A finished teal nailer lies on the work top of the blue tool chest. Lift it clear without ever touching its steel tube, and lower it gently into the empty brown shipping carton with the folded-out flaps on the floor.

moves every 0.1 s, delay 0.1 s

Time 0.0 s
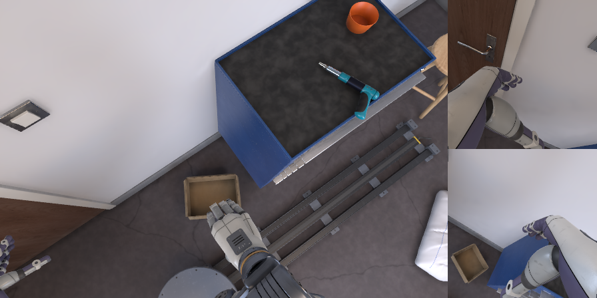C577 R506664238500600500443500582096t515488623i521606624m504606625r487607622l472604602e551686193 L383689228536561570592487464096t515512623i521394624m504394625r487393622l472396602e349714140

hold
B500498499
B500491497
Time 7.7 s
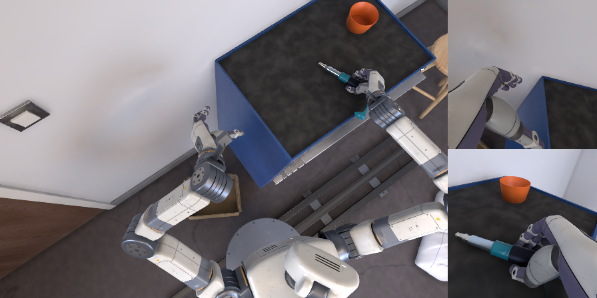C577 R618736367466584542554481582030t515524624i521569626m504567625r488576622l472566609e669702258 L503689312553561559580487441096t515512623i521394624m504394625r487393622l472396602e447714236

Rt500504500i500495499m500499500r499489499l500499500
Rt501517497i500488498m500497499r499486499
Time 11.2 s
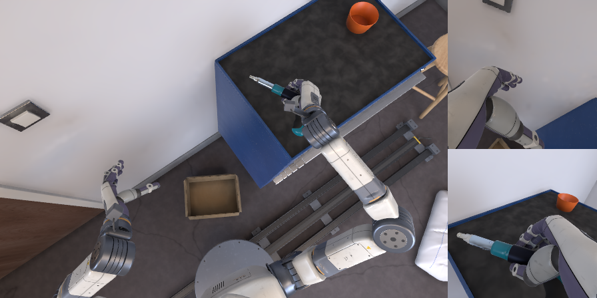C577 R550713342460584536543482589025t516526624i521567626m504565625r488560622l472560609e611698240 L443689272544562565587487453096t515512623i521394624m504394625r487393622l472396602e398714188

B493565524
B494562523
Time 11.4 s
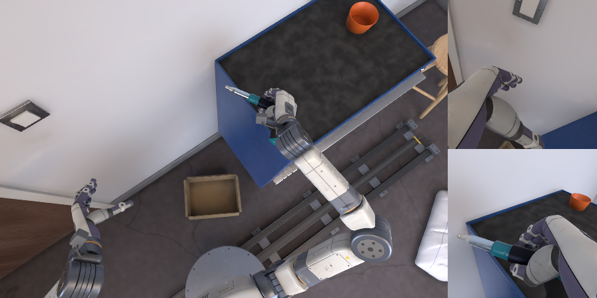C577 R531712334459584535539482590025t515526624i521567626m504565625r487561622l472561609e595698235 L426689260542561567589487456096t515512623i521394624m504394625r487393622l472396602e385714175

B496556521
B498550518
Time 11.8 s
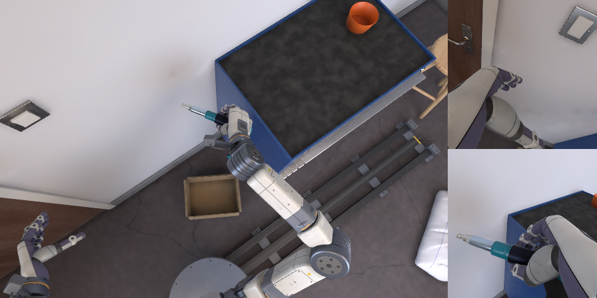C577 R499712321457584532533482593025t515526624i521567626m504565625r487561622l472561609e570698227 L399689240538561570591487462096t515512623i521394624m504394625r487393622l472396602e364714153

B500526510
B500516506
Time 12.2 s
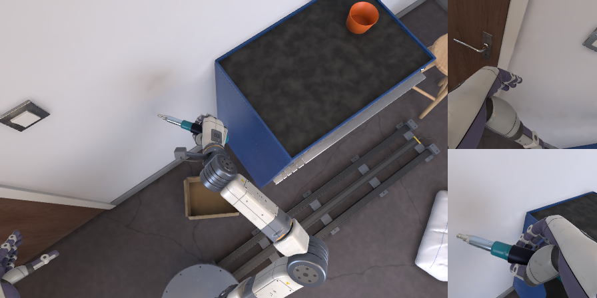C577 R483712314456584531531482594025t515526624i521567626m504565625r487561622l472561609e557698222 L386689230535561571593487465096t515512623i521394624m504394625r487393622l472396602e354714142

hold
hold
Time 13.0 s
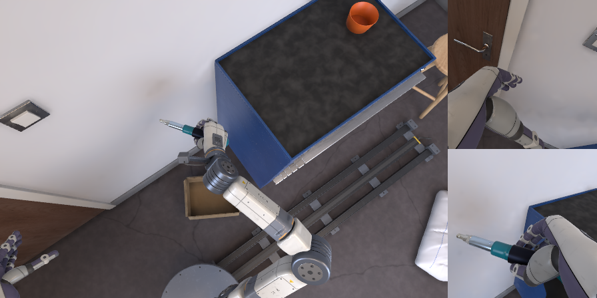C577 R484723313455584530528482594025t515526624i521567626m504565625r487561622l472561609e562702223 L387689231535561571593487465096t515512623i521394624m504394625r487393622l472396602e354714143

R502550492499496500500
R503550492500496500500
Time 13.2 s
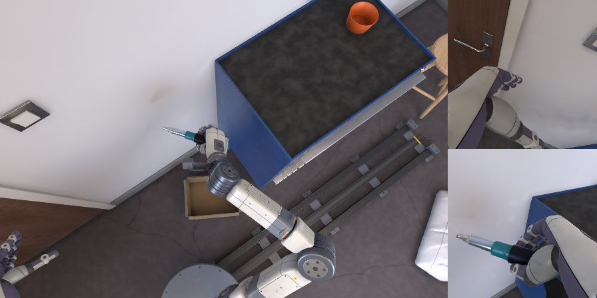C577 R484734312454584528525482595025t515526624i521567626m504565625r487561622l472561609e566707224 L387689231535561571593487465096t515512623i521394624m504394625r487393622l472396602e354714143

R503551492500496500500
R503550493499496500500e514526506
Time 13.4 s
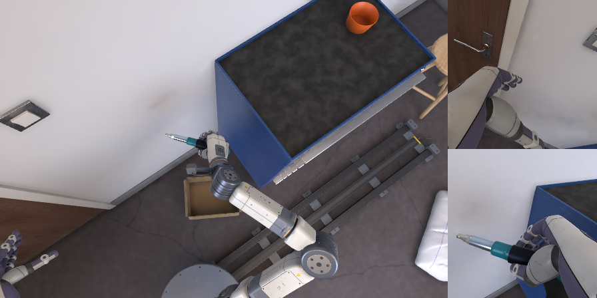C577 R485745310453584527522482596025t515526624i521567626m504565625r487561622l472561609e570713225 L387689231535561571593487465096t515512623i521394624m504394625r487393622l472396602e354714142

R503550493499496500500e513527506
R503550492500496500500e513530506
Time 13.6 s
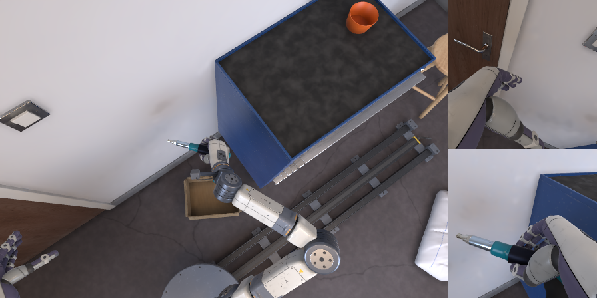C577 R486756309452584525520483596025t515526624i521567626m504565625r487561622l472561609e573719226 L387689231535561571593487465096t515512623i521394624m504394625r487393622l472396602e354714143

R503551492500496500500e512533506
R503550493500496500500e510533506
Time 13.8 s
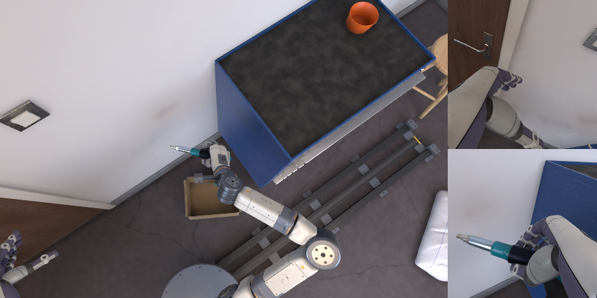C577 R486767307451584523517483597025t515526624i521567626m504565625r487561622l472561609e576725228 L387689231535561571593487465096t515512623i521394624m504394625r487393622l472396602e354714142

R503550493500496499500e508530505
R503549492500496499500e505526504
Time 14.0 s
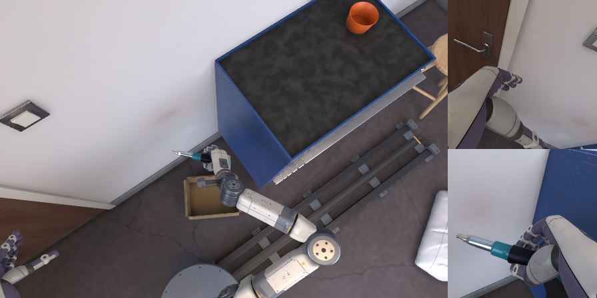C577 R487778306451584522514483597025t515526624i521567626m504565625r487561622l472561609e579733229 L387689231535561571593487465096t515512623i521394624m504394625r487393622l472396602e354714143

R503551492499497500500e504522503
R503550493499497500500e502519504
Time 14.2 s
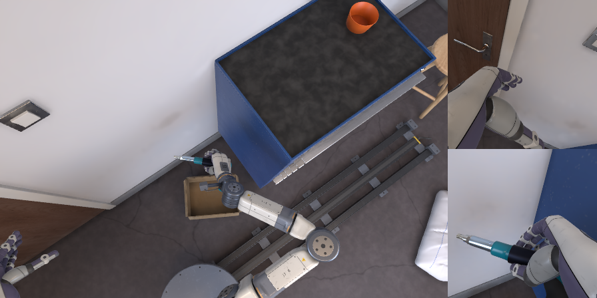C577 R487789304451585521511482598025t515526624i521567626m504565625r487561622l472561609e580739230 L387689231535561571593487465096t515512623i521394624m504394625r487393622l472396602e354714143

R503550493500496500500
R503550493500496500500i500479493r500499500
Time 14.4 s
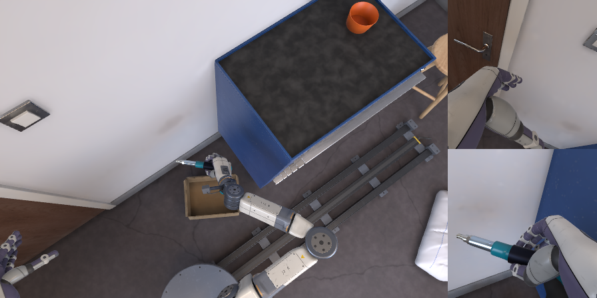C577 R488800302450584519509483598025t515526624i521567626m504565625r487561622l472561609e581743230 L387689231535561571593487465096t515512623i521394624m504394625r487393622l472396602e354714143

R503550492500496500500
R503550493500496499500
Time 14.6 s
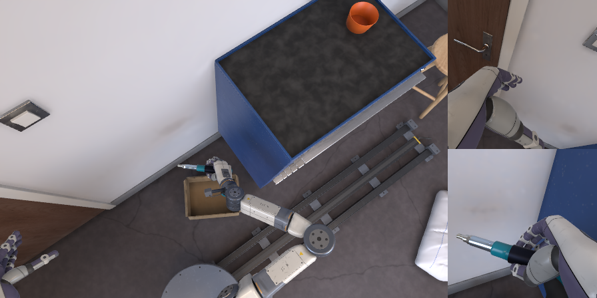C577 R488811301449584518505483598025t515526624i521567626m504565625r487561622l472561609e581748231 L387689231535561571593487465096t515512623i521394624m504394625r487393622l472396602e354714143

R503551492500496500500
R503550493500497500500
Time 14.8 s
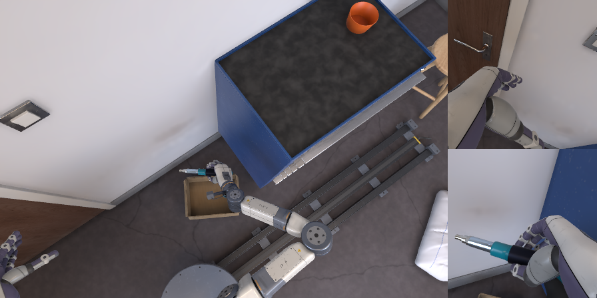C577 R489822299449585516502483598025t515526624i523567626m504565625r487561622l472561609e581753232 L387689231535561571593487465096t515512623i521394624m504394625r487393622l472396602e354714143

R503550493500497500500
R503550493500496500500
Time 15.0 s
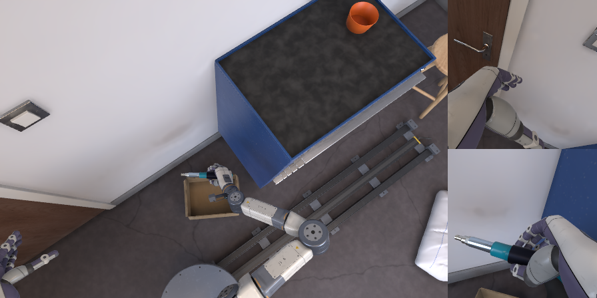C577 R489833298448584515500483599025t514526624i523567626m504565625r487561622l472561609e580759233 L387689231535561571593487465096t515512623i521394624m504394625r487393622l472396602e354714143

R503549493500496499500
R503545493500497499500
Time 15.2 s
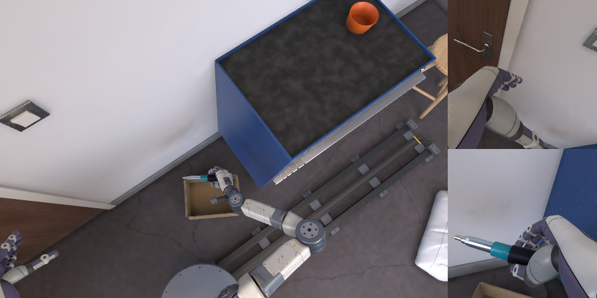C577 R490844296448584513497483598025t514526624i523567626m504565625r487561622l472561609e579766234 L387689231535561571593487465096t515512623i521394624m504394625r487393622l472396602e354714143

R503539494500497500500
R503532495500497500500
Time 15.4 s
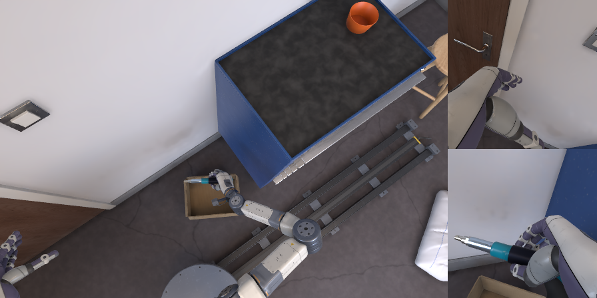C577 R490854295448585512494483598025t514526624i523567626m504565625r487561622l472561609e579773233 L387689231535562571593487465096t515512623i521394624m504394625r487393622l472396602e354714143

R502525496
R501513498
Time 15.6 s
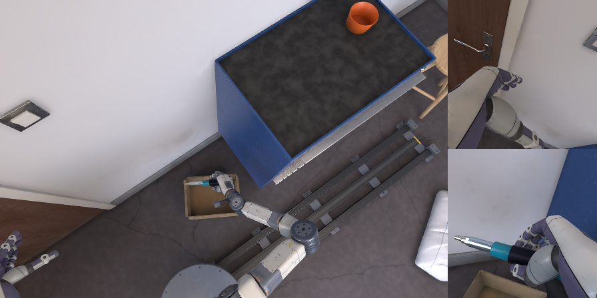C577 R491862293448584510492483598025t514526624i523567626m504565625r487561622l472561609e578779232 L387689231535561571593487465096t515512623i521394624m504394625r487393622l472396602e354714143

R500504499
Rt505531489m500491497r500498499l501499500
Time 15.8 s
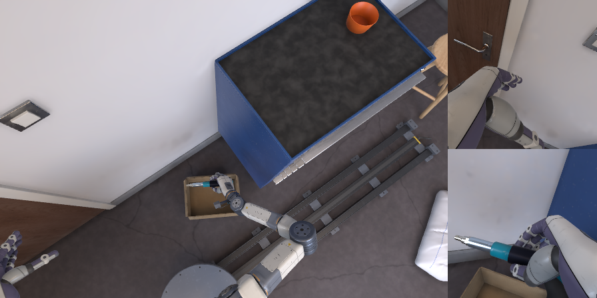C577 R491866293447584510492483598025t514526624i523567626m504565625r487561622l472561609e577782231 L387689231535562571593487465096t515512623i521394624m504394625r487393622l472396602e354714143

hold
hold
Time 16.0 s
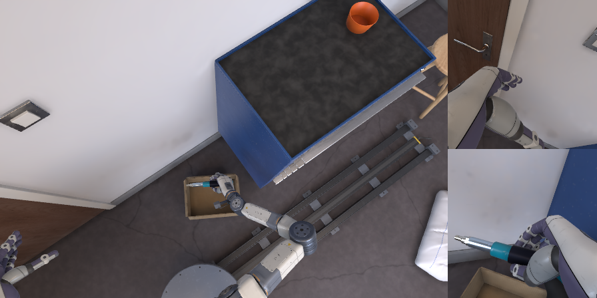C577 R491866293448585510492483598025t514526624i523567626m504565625r487561622l472561609e577782231 L387689231535561571593487465096t515512623i521394624m504394625r487393622l472396602e354714143

hold
R501498501
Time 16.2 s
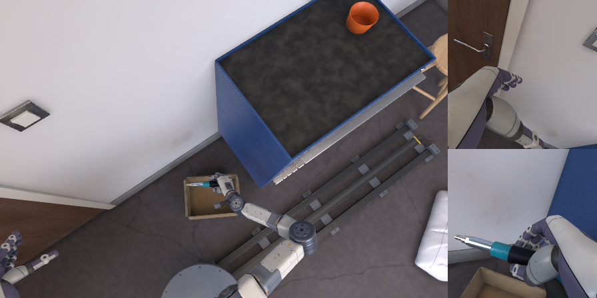C577 R491866293448585510492483598025t515526624i523567626m504565625r487561622l473561609e577782231 L387689231535561571593487465096t515512623i521394624m504394625r487393622l472396602e354714143

hold
hold
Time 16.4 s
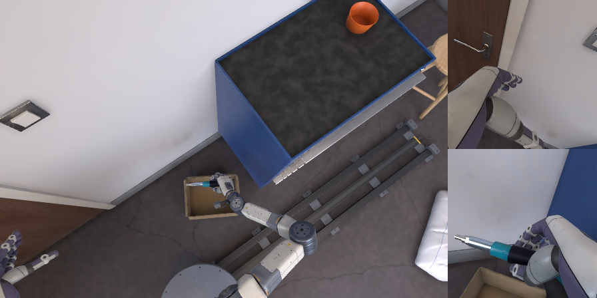C577 R491865293448585510492483598025t515526624i523567626m504565625r487561622l473561609e577782231 L387689231535561571593487465096t515512623i521394624m504394625r487393622l472396602e354714143

hold
R500500500 L500501500
R500504500e500504500 L500505500e500505500
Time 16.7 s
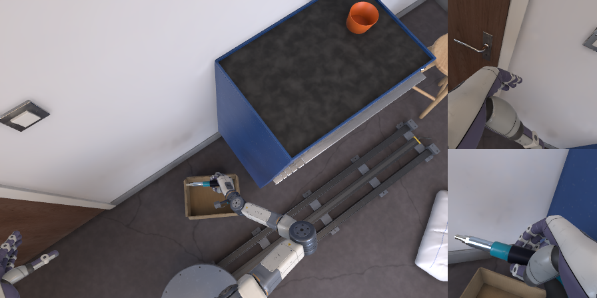C577 R491865293448585510492483598025t515526624i523567626m504565625r487561622l473561609e577782231 L387689231535561571593487465096t515512623i521394624m504394625r487393622l472396602e354714143

R500510500500499500500e501510500 L500511500e500511500
R501516500e501516500 L500517500e500517500
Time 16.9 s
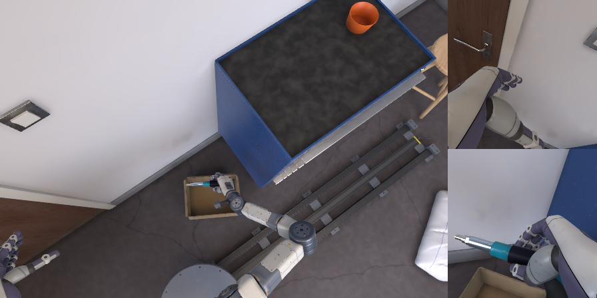C577 R491867293448585510492483598025t515526624i523567626m504565625r487561622l473561609e577783231 L387691231535561571593487465096t515512623i521394624m504394625r487393622l472396602e354715143

R501521500e500520500 L500521500e499521500
R500525499e499524499 L500525499e498524499
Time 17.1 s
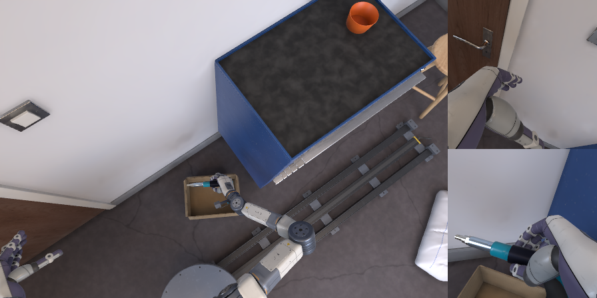C577 R491871293447585510491483598025t515526624i523567626m504565625r487561622l473561609e577786231 L387695231535561571593487465096t515512623i521394624m504394625r487393622l472396602e354718142

R500524499e499524500 L500525499e498524499
R500522500e500522500 L500523500e500522500
